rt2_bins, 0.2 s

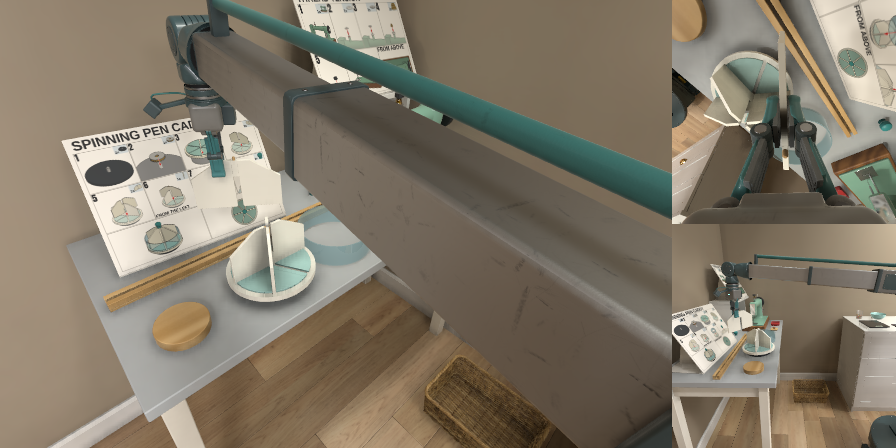R 1026 -146 232, 0 0 -100, 83 -56 0, 5. Base. Camera 402 121 541, 60 -57 -56, -68 -73 2

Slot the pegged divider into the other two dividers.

0 113 126 138 128 129 100 255 128 128 128
